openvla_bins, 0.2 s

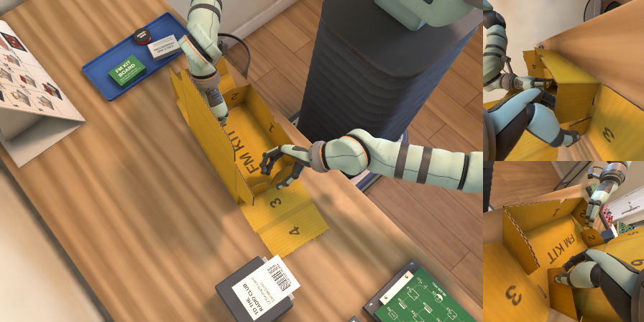R -75 -102 1058, -30 32 90, 54 83 -12, 0, tips 17 44 103, 17 57 104, 3 45 108. L 71 36 986, -57 70 43, 60 71 -36, 32, tips 12 -15 104, 17 -57 105, 4 -62 105. Base. Camera 979, -1 -40 -92

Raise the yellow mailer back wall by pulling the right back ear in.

128 128 128 128 128 128 0 128 128 128 128 128 128 128 128 128 123 134 133 128 128 128 72 128 125 128 128 130 128 128 130 128 128 128 128
